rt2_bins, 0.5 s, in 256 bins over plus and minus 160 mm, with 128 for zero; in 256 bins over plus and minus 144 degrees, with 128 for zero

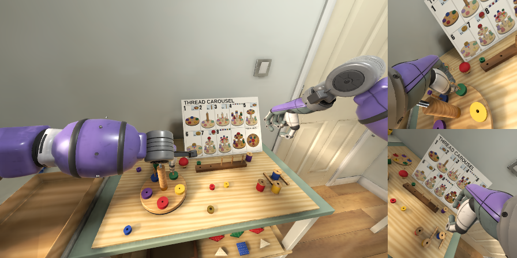R 534 -345 231, 0 0 -100, 99 17 0, 12, tips 17 28 106, 18 66 108, 6 43 74, -10 40 66. L 582 14 86, 8 -1 -100, -100 0 -8, 0, tips 15 -36 125, 16 -58 126, 6 -44 70, -10 -40 63. Base. Head -8 29. Camera 202 -13 459, 87 -13 -48, -15 -99 0

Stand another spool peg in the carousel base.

0 128 128 128 128 128 128 222 128 128 128 128 128 128 128 128 128 128 128 128 128 128 128 128 128 128 229 128 133 128 128 124 128 128 128 130 128 128 130 128 128 128 128 128
